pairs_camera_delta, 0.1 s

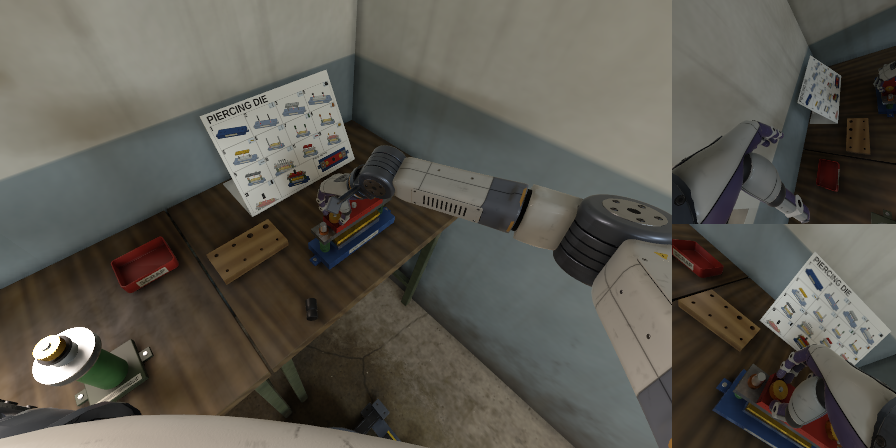R -3 -23 705, -2 62 79, -68 -58 44, 32, tips 15 23 124, 24 70 125, 6 70 125, -10 40 66, -21 39 59. L -461 -151 302, 0 63 77, -16 76 -63, 96, tips 15 12 123, 21 -106 124, 4 -106 125, -13 -107 122, -28 -104 102. Base. Head 9 51. Camera 1518, 0 -63 -77

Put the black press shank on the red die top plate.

R: position x=+0 y=-9 z=-11 grip=+12 thumb thumb_x=+0 thumb_y=-6 thumb_z=+0 index index_x=+0 index_y=+6 index_z=+0 middle middle_x=+0 middle_y=+6 middle_z=+0 ring ring_x=+0 ring_y=+0 ring_z=+0 little little_x=+0 little_y=+0 little_z=+0 | base forward=+0 left=+0 turn_left=+0.0
